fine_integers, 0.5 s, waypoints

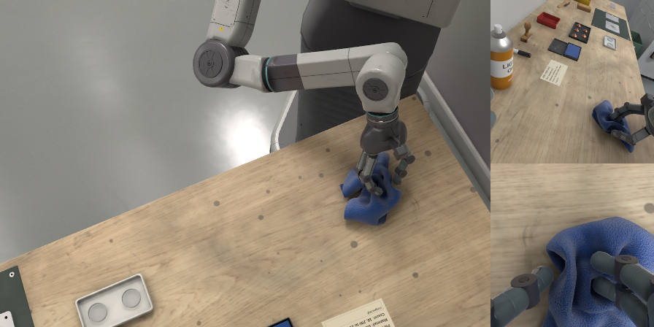R 474 154 945, 42 31 -85, 68 -73 7, 32, tips 0 -25 145, 12 24 146, -12 25 147. L 470 412 1185, 66 -60 -45, -55 -79 26, 126, tips 0 75 145, 12 -74 147, -12 -74 147. Camera 999 123 2125, -36 -20 -91, -37 93 -5
47385,15415,94488,-26869,-10847,-7922,3232,0,-2501,14546,1151,2355,14630,-1152,2527,14671,46996,41242,118509,22491,-5163,12368,12610,0,7516,14544,1152,-7410,14652,-1151,-7410,14652

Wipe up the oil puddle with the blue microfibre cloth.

46519,14683,101023,-26863,-10845,-7926,8746,0,-5549,14564,1151,5416,14648,-1151,5425,14674,46991,41235,118517,22495,-5176,12380,12610,0,7516,14543,1151,-7410,14652,-1151,-7410,14652
